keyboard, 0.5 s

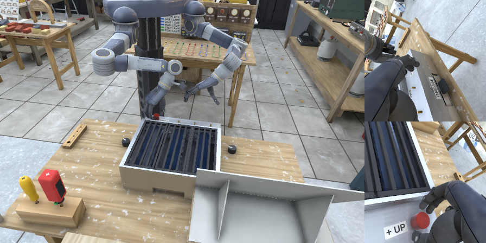R -99 632 873, 0 100 0, -79 0 -61, 38, tips 15 20 125, 24 73 125, 7 73 125, -10 40 65, -22 40 58. L 118 601 939, -5 94 -34, 99 0 -15, 96, tips 15 31 112, 21 -124 112, 4 -125 114, -12 -125 109, -29 -120 89. Base. Camera 761, 2 61 79, 100 -4 0

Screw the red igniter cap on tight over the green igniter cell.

R> r6 q45 x1 little 0 0 1
